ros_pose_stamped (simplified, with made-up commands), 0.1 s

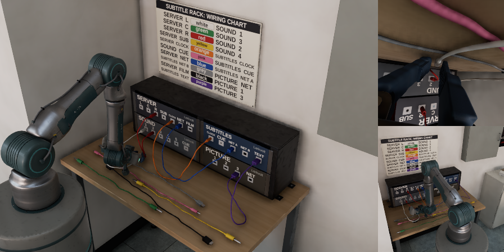R 604 -7 20, 83 17 -53, -11 98 15, 22. Base. Camera -738 -980 1170, 76 40 -52, 46 -89 -1
pose: {position: {x: 0.6037, y: -0.0073, z: 0.0205}, orientation: {x: -0.011, y: 0.875, z: 0.093, w: 0.474}}
gripper: {position: 0.0225}
base: {forward: 0.0000, left: 0.0000, turn_left: 0.000}

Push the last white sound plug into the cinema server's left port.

pose: {position: {x: 0.6027, y: -0.0066, z: 0.0180}, orientation: {x: -0.011, y: 0.877, z: 0.094, w: 0.472}}
gripper: {position: 0.0229}
